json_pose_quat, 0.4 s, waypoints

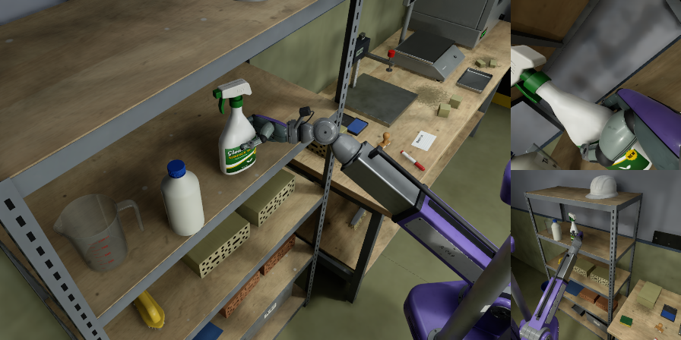R 357 708 589, -50 86 -9, 87 50 0, 49, tips 14 13 123, 21 77 123, 4 78 123, -13 78 119, -28 89 104. Camera -466 726 1300, 70 -6 -71, -8 -100 -1
{"arm": {"position": [0.357, 0.708, 0.589], "rotation": [0.584, -0.369, -0.639, -0.337], "gripper": 0.049, "thumb": [0.014, 0.013, 0.123], "index": [0.021, 0.077, 0.123], "middle": [0.004, 0.078, 0.123], "ring": [-0.013, 0.078, 0.119], "little": [-0.028, 0.089, 0.104]}}

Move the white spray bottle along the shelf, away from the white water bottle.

{"arm": {"position": [0.365, 0.700, 0.590], "rotation": [0.576, -0.386, -0.629, -0.352], "gripper": 0.036, "thumb": [0.020, 0.055, 0.108], "index": [0.020, 0.052, 0.118], "middle": [0.004, 0.064, 0.120], "ring": [-0.012, 0.072, 0.118], "little": [-0.028, 0.086, 0.106]}}
